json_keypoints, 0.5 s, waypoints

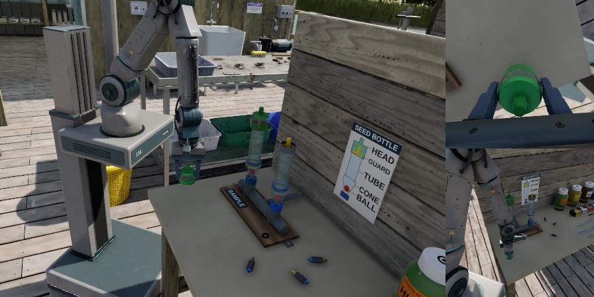R 363 -62 80, 1 0 -100, -90 -43 -1, 57. Camera 760 -965 701, -26 85 -46, 94 33 8
{"arm": {"points": [362.2, -62.2, 200.1, 398.2, -45.0, 80.5, 328.6, -78.4, 79.7]}}

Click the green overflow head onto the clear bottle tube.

{"arm": {"points": [448.6, -71.7, 372.9, 480.6, -56.5, 253.2, 418.2, -86.5, 252.7]}}
